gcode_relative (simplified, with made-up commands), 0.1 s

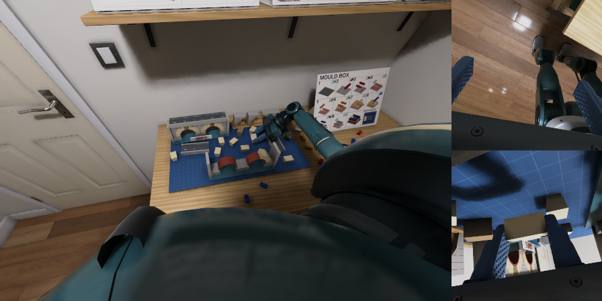R 505 -396 883, 29 64 -71, -91 41 -1, 39. L 300 301 1193, 0 0 -100, 0 -100 0, 110. Base. Head -26 50. Camera 98 -34 1409, 57 -28 -77, -44 -90 0

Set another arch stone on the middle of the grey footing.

T1 G91 G1 X-2.5 Y4.0 Z4.3 A-2.0 B0.8 C6.4 S35.2
